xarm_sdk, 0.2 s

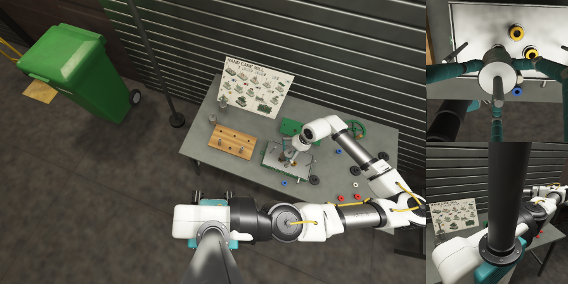R 355 -404 172, -1 1 -100, -74 -67 0, 46, tips 0 -27 198, 24 15 199, -27 16 199. Base. Camera 34 -13 1145, 36 2 -93, 3 -100 -1
arm.set_servo_cartesian([354.7, -404.4, 171.6, 179.8, 0.5, -47.8])
arm.set_gripper_position(222)
arm.move_thumb(0.0, -27.5, 197.7)
arm.move_index(24.2, 15.5, 199.2)
arm.move_middle(-27.3, 15.6, 199.3)
base.move(0.0, 0.0, 0.0)

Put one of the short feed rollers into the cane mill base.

arm.set_servo_cartesian([354.7, -404.8, 163.6, 179.9, 0.3, -48.2])
arm.set_gripper_position(150)
arm.move_thumb(0.0, 12.6, 182.7)
arm.move_index(-28.4, -16.6, 169.6)
arm.move_middle(28.7, -17.3, 169.3)
base.move(0.1, -0.1, 0.0)
